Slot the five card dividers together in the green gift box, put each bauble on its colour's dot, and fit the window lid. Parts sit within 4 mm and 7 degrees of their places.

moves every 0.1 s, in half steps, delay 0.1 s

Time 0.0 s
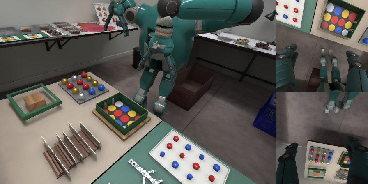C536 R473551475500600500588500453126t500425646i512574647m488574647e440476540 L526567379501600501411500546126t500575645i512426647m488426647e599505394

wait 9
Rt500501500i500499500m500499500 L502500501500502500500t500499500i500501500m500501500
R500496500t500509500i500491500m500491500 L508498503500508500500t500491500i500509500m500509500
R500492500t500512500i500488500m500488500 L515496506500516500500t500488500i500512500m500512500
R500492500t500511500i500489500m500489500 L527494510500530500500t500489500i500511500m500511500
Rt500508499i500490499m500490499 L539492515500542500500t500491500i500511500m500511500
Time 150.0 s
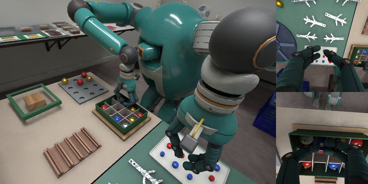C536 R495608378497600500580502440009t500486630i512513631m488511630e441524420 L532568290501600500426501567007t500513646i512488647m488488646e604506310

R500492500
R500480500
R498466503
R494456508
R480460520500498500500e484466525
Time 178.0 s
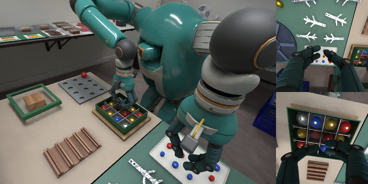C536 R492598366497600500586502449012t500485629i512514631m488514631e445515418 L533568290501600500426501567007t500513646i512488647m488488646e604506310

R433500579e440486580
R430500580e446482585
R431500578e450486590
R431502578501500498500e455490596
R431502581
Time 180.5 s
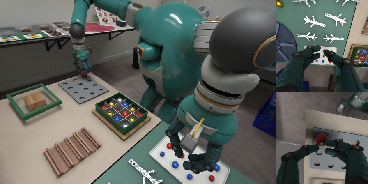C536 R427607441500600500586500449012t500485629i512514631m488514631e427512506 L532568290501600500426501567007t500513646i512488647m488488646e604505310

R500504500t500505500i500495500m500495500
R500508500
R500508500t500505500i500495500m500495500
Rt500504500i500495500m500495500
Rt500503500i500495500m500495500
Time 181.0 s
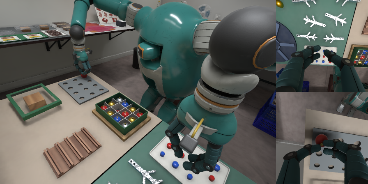C536 R427608441500600500586500449003t500489629i512510631m488509631e427513506 L532568290501600500426501567007t500513646i512488647m488488646e604506310

Rt500498500i500498500m500495500
Rt500500498i500498498m500500499
Rt500501498
Rt500503499i500498499m500500499
hold
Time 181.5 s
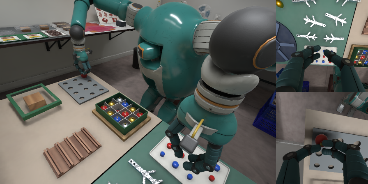C536 R427608441500600500586500449002t500489629i512509630m488506630e427513506 L532568290501600500426501567007t500513646i512488647m488488646e604506310

hold
R500498500
R500490500
R500478500
R500462500
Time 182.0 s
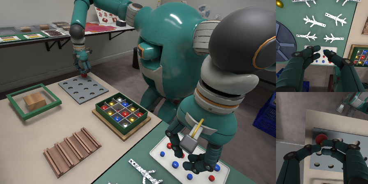C536 R427607441500600500586500449000t500490629i512509631m488505629e427512506 L532568290501600500426501567007t500513646i512488647m488488646e604506310

R500454500
R498458499
R500470500
R500484500
hold
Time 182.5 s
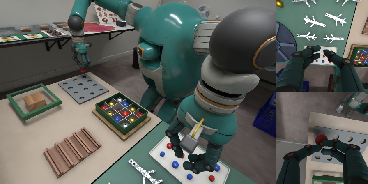C536 R428597441500600500586500449000t500490630i512509631m488505629e430509510 L532568290501600500426501567007t500513646i512488647m488488646e604506310

hold
R498488499
R504476495
R518476479
R533482460
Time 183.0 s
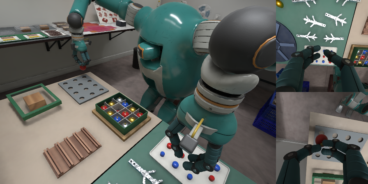C536 R428594440500600500586500449000t500490630i512509631m488505629e430508510 L532568290501600500426501567007t500513646i512488647m488488646e604506310

R549490439e477490435
R562498424e472490411
R570500417e473496397
R570500417e480496390
R568500416499500502500
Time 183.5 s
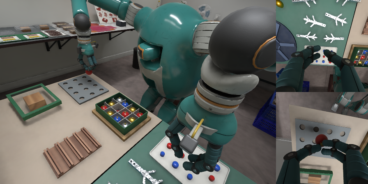C536 R443592422500600500586500449000t500490630i512509631m488505629e424506492 L532568290501600500426501567007t500513646i512488647m488488646e604506310

R570500417
R570498417
R570500417
R570500417e523502387
R570500417e531498393
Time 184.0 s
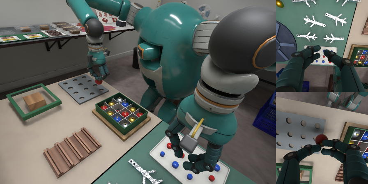C536 R462592400499600501586501449000t500490630i512509631m488505629e423507461 L532568290501600500426501567007t500513646i512488647m488488646e604506310

R570498417499500502500e537500398
R568496416e544504403
R567504421e547512408
R565500421e551512416
R557506435e546512432
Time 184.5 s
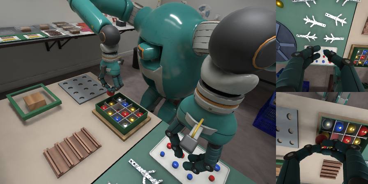C536 R480592378498600501586502449000t500490630i512509631m488505629e434508433 L532568290501600500426501567007t500513646i512488647m488488646e604506310

R543510450
R525520471
R508528489
R500532500
R499534502
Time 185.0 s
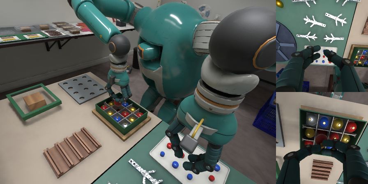C536 R488597369498600500586502449000t500490630i512509631m488505629e442512421 L532568290501600500426501567007t500513646i512488647m488488646e604506310

R500534500499500502500
R500534500
R502536501
R502532501
R500520500
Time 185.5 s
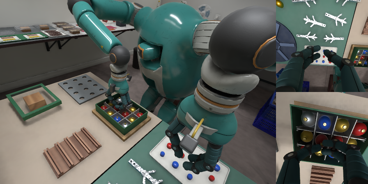C536 R488606369497600500586503449000t500490630i512509631m488505629e443518419 L532568290501600500426501567007t500513646i512488647m488488646e604506310

hold
R500500500
hold
Rt500501499
Rt500501500i500499500
Rt500499500i500501500m500501500
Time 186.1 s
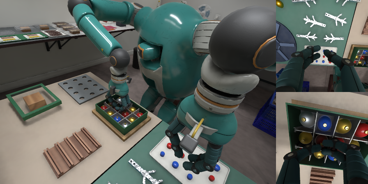C536 R488608369497600500586502449000t500490630i512509631m488505629e443519419 L532568290501600500426501567007t500513646i512488647m488488646e604506310

Rt500498500i500503500m500503500
Rt500496500i500504500m500504500
Rt500495500i500505500m500508501
hold
Rt500498500
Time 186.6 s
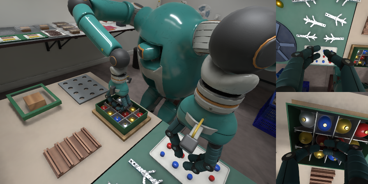C536 R488608369497600500586502449009t500486630i512513631m488510630e443519419 L532568290501600500426501567007t500513646i512488647m488488646e604506310

hold
hold
R500498500
R500484500
R500468497e499476504
R497450490500508497500e501466506
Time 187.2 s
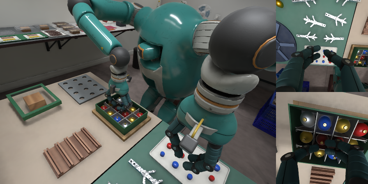C536 R488605369497600500586502449013t500484630i512515631m488514631e443519419 L532568290501600500426501567007t500513646i512488647m488488646e604506310

R496440482501514496500
R495446476501518496500
R494466478501518496500
R497484488500512497500
R498496496
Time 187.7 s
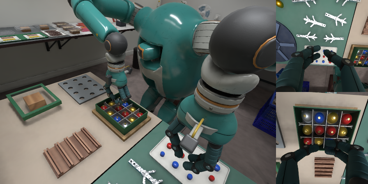C536 R487593364501600500579499438013t500484630i512515631m488514631e443512420 L532568290501600500426501567007t500513646i512488647m488488646e604506310

hold
R500500500
Rm500501500
Rt500489507i500511507m500511508
Rt500461513i500539514m500540515
Rt500431505i500568507m500565510
Rt500428491i500567497m500572493
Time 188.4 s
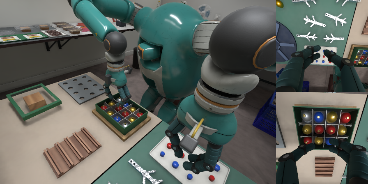C536 R487593364501600500578499438054t500464640i512535643m488535643e443512420 L532568290501600500426501567007t500513646i512488647m488488646e604506310

Rt500449484i500555483m500551485
Rm500527486
Rt500489493m500514491
hold
Rt500497498
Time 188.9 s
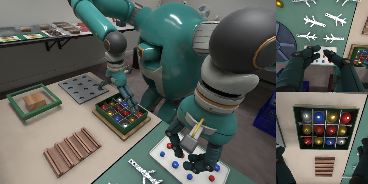C536 R487593364501600500578499438126t500399627i512600630m488599631e443512420 L532568290501600500426501567007t500513646i512488647m488488646e604506310

R504500495
R512500487498500496500
R526498472493500490500
R543498457489498484500
R555496444484498481500e514524481
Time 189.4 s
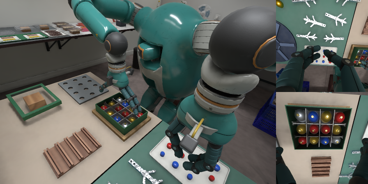C536 R491593360506600496578493438126t500398626i512600630m488602629e444513419 L532568290501600500426501567007t500513646i512488647m488488646e604506310

R563496433481498478500e520526477
R567496428481498476500e524530475
R569496429481498476500e524536475
R561498436482498477500e522538477
R550498447484498481500e519534482
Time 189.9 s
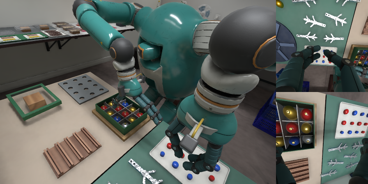C536 R509592341526595481576468443126t500398626i512600630m488602629e450521412 L532568290501600500426501567007t500513646i512488647m488488646e604506310

R533500463488500486500e514522488
R517508480493500492500
R508510493
hold
R500502500
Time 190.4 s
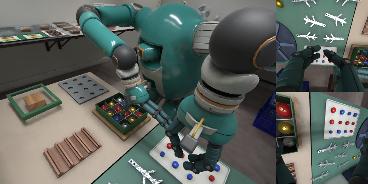C536 R515593334534591475573457446126t500398626i512600630m488602629e453527409 L532568290501600500426501567007t500513646i512488647m488488646e604506310

hold
hold
R502510501
R503520502
R502524501
R500522500
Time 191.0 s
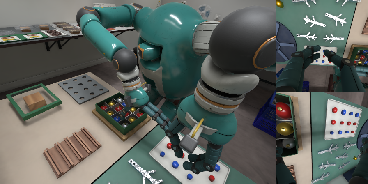C536 R516596334534591475573458446126t500398626i512600630m488602629e453528409 L532568290501600500426501567007t500513646i512488647m488488646e604506310

R500516500
R503508500
R504502498
R505500496
R506496492
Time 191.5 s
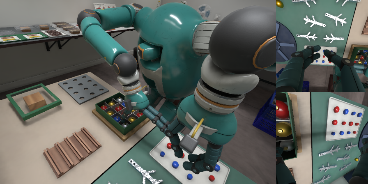C536 R516598334534591475573457446126t500398626i512600630m488602629e454531409 L532568290501600500426501567007t500513646i512488647m488488646e604506310

R510492490
R508488493
R501484498
R497480500
R499480502
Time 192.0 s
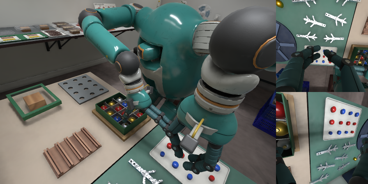C536 R517595333534591475573458446126t500398626i512600630m488602629e455530408 L532568290501600500426501567007t500513646i512488647m488488646e604506310

R499488502
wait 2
R500500500
R501500498
R506502492
R511506488
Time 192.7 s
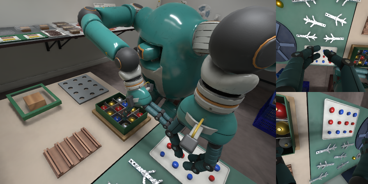C536 R517593332534591475573458446126t500398626i512600630m488602629e455528408 L532568290501600500426501567007t500513646i512488647m488488646e604506310

R509512492
R502518497
R500516500
R500510500
R495504504
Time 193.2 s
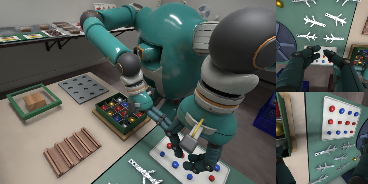C536 R519597331534591475573457446126t500398626i512600630m488602629e457531407 L532568290501600500426501567007t500513646i512488647m488488646e604506310

R492500507
R494494505e494488505
R495486504
R488476506
R481474508
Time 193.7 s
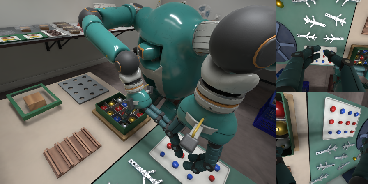C536 R517595332534591475573458446126t500398626i512600630m488602629e456529408 L532568290501600500426501567007t500513646i512488647m488488646e604506310

R485482506
hold
hold
hold
hold
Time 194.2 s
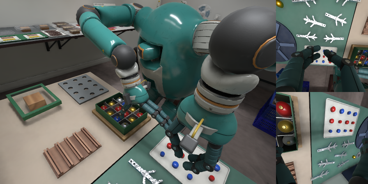C536 R515592333534591475573457446126t500398626i512600630m488602629e453527409 L532568290501600500426501567007t500513646i512488647m488488646e604506310

R507498508
R517498518
R529498532
R539498542
R547498551e498476503
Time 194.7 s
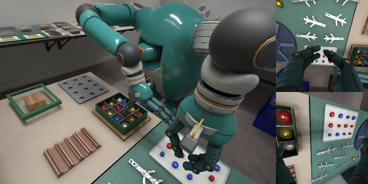C536 R519592338534591475573458446126t500398626i512600630m488602629e453526410 L532568290501600500426501567007t500513646i512488647m488488646e604506310

R549498555e502474501
R544498548e503478500
R534500538
R520504523
R510506510
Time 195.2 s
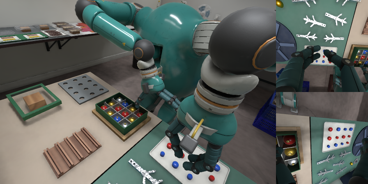C536 R530591350534591475573458446126t500398626i512600630m488602629e453521410 L533568290501600500426501567007t500513646i512488647m488488646e604506310

R503506502
hold
hold
hold
R499514502
R499526504
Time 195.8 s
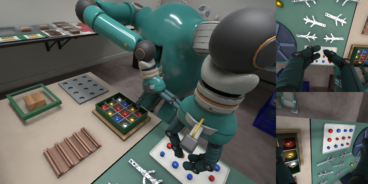C536 R531592351534591475573458446126t500398626i512600630m488602629e453521410 L532568290501600500426501567007t500513646i512488647m488488646e604506310

R500528503
R500522500
R500514497
R501508498
R504504498
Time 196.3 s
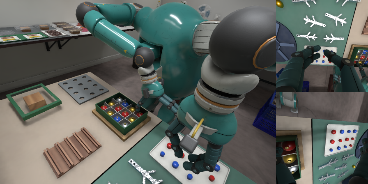C536 R531598351534591475573458446126t500398626i512600630m488602629e453525409 L532568290501600500426501567007t500513646i512488647m488488646e604506310

R506500495
R510496490
R513492490
R506486495
R500482500
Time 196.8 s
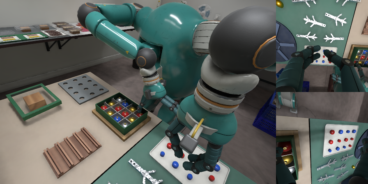C536 R533598349534591475573458446126t500398626i512600630m488602629e455525408 L532568290501600500426501567007t500513646i512488647m488488646e604506310

R497480500
R497482500
R497488500
hold
hold
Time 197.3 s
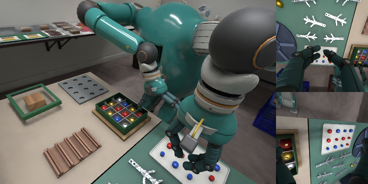C536 R532594349534591475573458446126t500398626i512600630m488602629e455523408 L532568290501600500426501567007t500513646i512488647m488488646e604506310

hold
R509504494
R516508489e516500489
R512514491e514504491
R504518495e505508496
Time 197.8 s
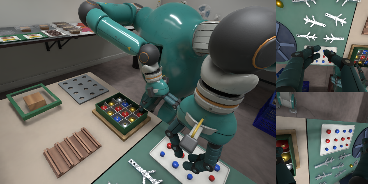C536 R534595348534591475573458446126t500398626i512600630m488602629e457523407 L532568290501600500426501567007t500513646i512488647m488488646e604506310

R500516500
R499510502
R494502505
R488500509
R490494507
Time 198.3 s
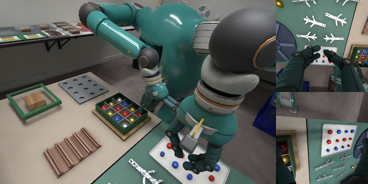C536 R534597349534591475573458446126t500398626i512600630m488602629e457524407 L533568290501600500426501567007t500513646i512488647m488488646e604506310

R494486505
R485476514
R475472524
R480482520
hold
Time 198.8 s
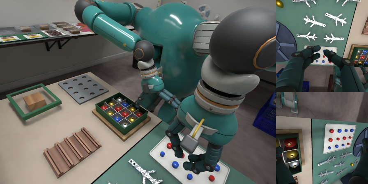C536 R529592352534591475573458446126t500398626i512600630m488602629e452521410 L532568290501600500426501567007t500513646i512488647m488488646e604506310

hold
hold
hold
R490500507
R477500518
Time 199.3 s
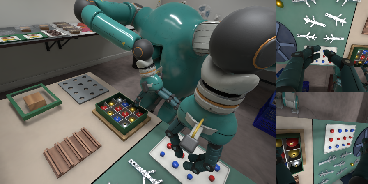C536 R529592353534591475573458446126t500398626i512600630m488602629e451521411 L532568290501600500426501567007t500513646i512488647m488488646e604506310

R457498530e462490534
R443498542e448488549
R431498551e441490561
R428500556e441492568
R435498549500500500500
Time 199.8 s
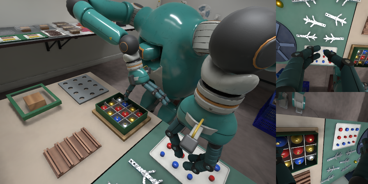C536 R515592363534591475573457446126t500398626i512600630m488602629e440519421 L532568290501600500426501567007t500513646i512488647m488488646e604506310

R449500537
R469504521
R484508511
R495506504
R499502502
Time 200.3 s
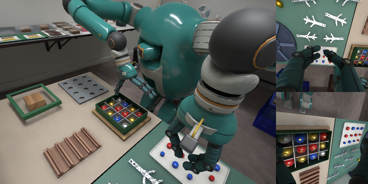C536 R505592371534590475573457446126t500398626i512600630m488602629e432519433 L532568290501600500426501567007t500513646i512488647m488488646e604506310

hold
hold
R502512497
R504522495
R502524497
R501520498
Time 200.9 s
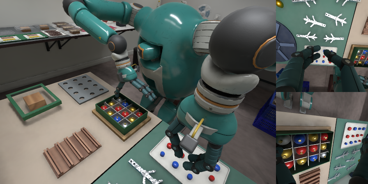C536 R506596370534591475573458446126t500398626i512600630m488602629e432521432 L532568290501600500426501567007t500513646i512488647m488488646e604506310

R502516501
R503510502
R505502506
R508498509
R508496509
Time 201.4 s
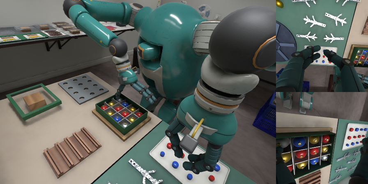C536 R506598371534591475573457446126t500398626i512600630m488602629e432523432 L532568290501600500426501567007t500513646i512488647m488488646e604506310

R507494508
R504490505
R500484500e503482500
R494478498
R491478496
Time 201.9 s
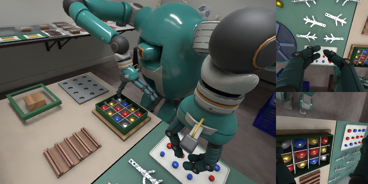C536 R508595372534591475573458446126t500398626i512600630m488602629e432521432 L532568290501600500426501567007t500513646i512488647m488488646e604506310

R494488498
hold
R500498500
hold
R502500501
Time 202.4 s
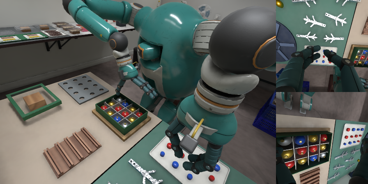C536 R506593372534591475573458446126t500398626i512600630m488602629e432519433 L532568290501600500426501567007t500513646i512488647m488488646e604506310

R511506508
R519510514
R516514512
R506518505
R499516502
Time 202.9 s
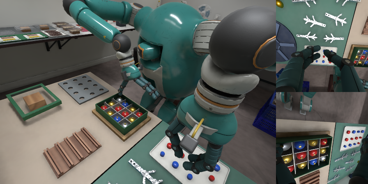C536 R509595374534591475573458446126t500398626i512600630m488602629e432520432 L533568290501600500426501567007t500513646i512488647m488488646e604506310

R498510499
R493504492
R487500488
R490492490
R494486495
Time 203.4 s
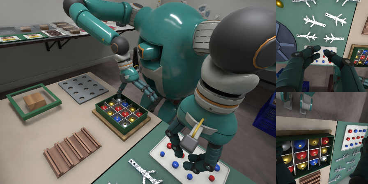C536 R508597372534591475573458446126t500398626i512600630m488602629e432521432 L532568290501600500426501567007t500513646i512488647m488488646e604506310

R486476492
R478470489
R484478491
R494492495
hold
